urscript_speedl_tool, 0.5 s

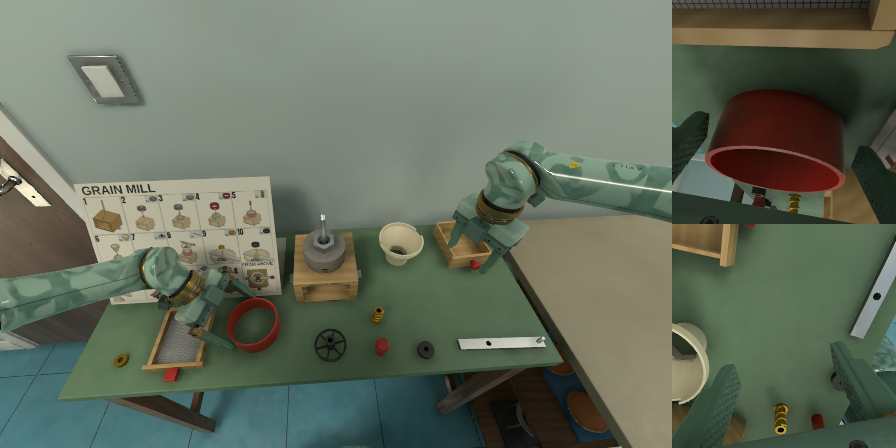R 277 457 339, -1 100 -1, 55 -1 -84, 70. L -222 601 265, 58 80 -12, 20 0 98, 110. Base. Camera 1437, 0 73 68, 100 0 0

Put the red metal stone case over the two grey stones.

speedl(in_tool([0.000, 0.000, 0.000, 0.00, 0.00, 0.00]), a=5) # right
rq_move(93) # right
speedl(in_tool([-0.025, 0.000, 0.036, 0.00, 0.00, 0.00]), a=5) # left
rq_move(0) # left
set_base([0.000, 0.000, 0.000])
